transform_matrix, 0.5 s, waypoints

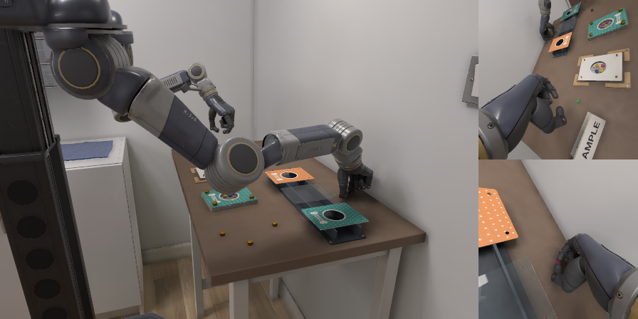R 682 -119 -4, 0 0 -100, 83 56 0, 1, tips 17 34 106, 19 57 107, 7 44 72, -10 40 64, -21 39 58. L 416 296 92, 0 0 -100, -64 77 0, 9, tips 17 -30 107, 18 -64 108, 6 -44 74, -10 -40 66, -22 -39 59. Base. Camera 166 -839 416, 25 90 -34, 96 -27 -1
right matrix: -0.565 0.825 0.003 0.682 0.825 0.565 -0.002 -0.119 -0.003 0.002 -1.000 -0.004; gripper: 0.001; thumb: 0.017 0.034 0.106; index: 0.019 0.057 0.107; middle: 0.007 0.044 0.072; ring: -0.010 0.040 0.064; little: -0.021 0.039 0.058
left matrix: -0.770 -0.638 -0.003 0.416 -0.638 0.770 -0.003 0.296 0.004 -0.001 -1.000 0.092; gripper: 0.009; thumb: 0.017 -0.030 0.107; index: 0.018 -0.064 0.108; middle: 0.006 -0.044 0.074; ring: -0.010 -0.040 0.066; little: -0.022 -0.039 0.059
base: 0.000 0.000 0.000

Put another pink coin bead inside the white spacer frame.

right matrix: -0.565 0.825 0.003 0.677 0.825 0.565 -0.003 -0.114 -0.004 0.001 -1.000 0.025; gripper: 0.000; thumb: 0.018 0.037 0.105; index: 0.020 0.054 0.107; middle: 0.007 0.043 0.069; ring: -0.010 0.041 0.062; little: -0.021 0.039 0.056
left matrix: -0.705 -0.709 0.006 0.432 -0.709 0.705 -0.001 0.342 -0.003 -0.005 -1.000 0.102; little: -0.021 -0.040 0.059
